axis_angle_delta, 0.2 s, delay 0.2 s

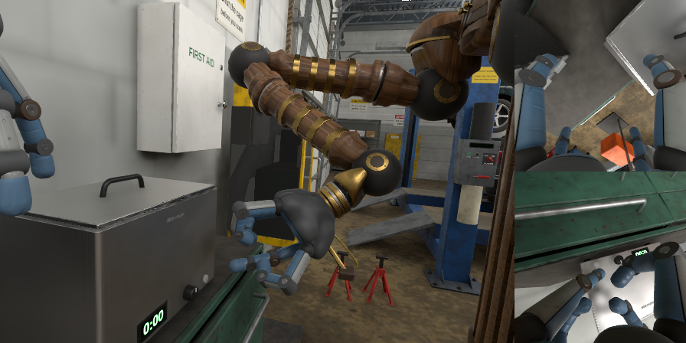R 431 130 60, 74 32 -59, 35 56 75, 15, tips 0 0 179, 35 0 132, 0 34 132, -34 0 132. L 596 452 235, 0 0 -100, 0 -100 0, 195, tips 0 110 179, 110 0 179, 0 -110 179, -110 0 179. Camera 266 602 288, 28 -95 -13, -95 -29 6

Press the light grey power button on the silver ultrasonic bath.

right position: 1.4 0.5 -1.7; gripper: 1.5; thumb: 0.0 0.0 0.0; index: 0.0 0.0 0.0; middle: 0.0 0.0 0.1; ring: 0.0 0.0 0.0
left position: 0.0 0.0 0.0; rotation: 0.75 -0.65 -0.11 0.1
